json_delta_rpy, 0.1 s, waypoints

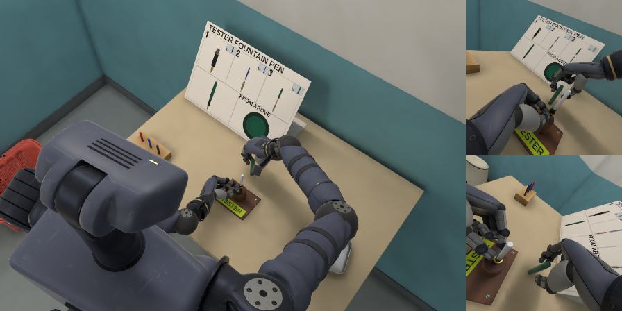R 588 3 67, 0 0 -100, 34 94 0, 24, tips 15 28 124, 24 67 125, 6 68 126, -10 42 62, -22 40 56. L 484 16 65, 58 -64 -50, -74 -67 0, 0, tips 14 -43 122, 17 -53 125, 7 -44 70, -10 -41 63, -21 -40 57. Base. Camera -85 -262 1274, 47 24 -85, 45 -89 0

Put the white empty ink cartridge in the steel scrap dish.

{"right": {"position": {"x": 0.8, "y": -1.1, "z": 7.4}, "rotation": {"roll": 0.0, "pitch": 0.2, "yaw": 0.7}, "grip": 0.27, "thumb": {"thumb_x": 0.1, "thumb_y": -0.6, "thumb_z": 0.2}, "middle": {"middle_x": 0.0, "middle_y": -0.2, "middle_z": -0.1}, "ring": {"ring_x": 0.0, "ring_y": 0.0, "ring_z": 1.8}, "little": {"little_x": 0.0, "little_y": 0.0, "little_z": 1.7}}, "left": {"position": {"x": 1.6, "y": -5.7, "z": 0.6}, "rotation": {"roll": -0.1, "pitch": -0.1, "yaw": 0.2}, "thumb": {"thumb_x": 1.8, "thumb_y": -2.5, "thumb_z": -0.7}, "index": {"index_x": 0.9, "index_y": 4.9, "index_z": -1.6}, "middle": {"middle_x": 0.0, "middle_y": 0.0, "middle_z": 0.1}, "ring": {"ring_x": -0.2, "ring_y": 0.2, "ring_z": -1.0}, "little": {"little_x": -0.1, "little_y": -0.2, "little_z": -0.1}}, "base": {"forward": -0.4, "left": 0.0, "turn_left": 0.0}}
